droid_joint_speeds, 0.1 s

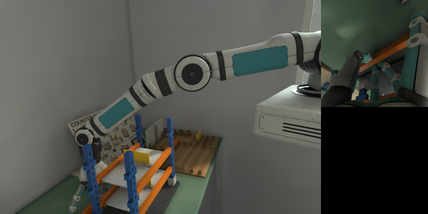R joints -37 89 35 1 56 -170, 625 427 854, -1 0 -100, -89 -45 1, 10, tips 0 -13 146, 106 -35 135, 7 11 146, -6 11 146, -106 -34 135. Torso joints 874. Base. Camera -13 699 1368, 69 -67 -26, -71 -71 -5

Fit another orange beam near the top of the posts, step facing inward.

[0.00, 0.00, 0.00, 0.00, 0.00, 0.00, 1.00, 0.000, 0.000, 0.000, -0.016, 0.005, 0.013, 0.000, 0.000, 0.000, 0.005, -0.017, -0.011, 0.013, 0.006, 0.011, 0.000, 0.000, 0.000, 0.00]
